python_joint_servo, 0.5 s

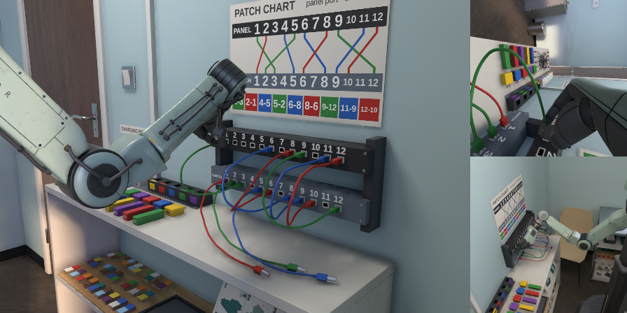R joints -68 33 91 51 -90 -111, 166 680 231, 2 76 -66, -100 2 0, 0, tips 22 44 147, 22 63 150, 8 52 81, -13 49 72. Torso joints 644. Base. Camera 698 -254 411, -45 87 -20, 89 45 0
arm.servo_j([-1.194, 0.573, 1.588, 0.883, -1.565, -1.943])
arm.gripper.move(0.000)
arm.move_thumb(0.022, 0.044, 0.147)
arm.move_index(0.022, 0.063, 0.150)
arm.move_middle(0.008, 0.052, 0.081)
arm.move_ring(-0.013, 0.049, 0.072)
torso.move(0.644)
base.move(0.000, 0.000, 0.000)

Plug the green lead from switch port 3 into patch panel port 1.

arm.servo_j([-1.198, 0.626, 1.476, 0.884, -1.528, -1.988])
arm.gripper.move(0.001)
arm.move_thumb(0.025, 0.080, 0.131)
arm.move_index(0.030, 0.025, 0.128)
arm.move_middle(0.008, 0.052, 0.077)
arm.move_ring(-0.013, 0.051, 0.068)
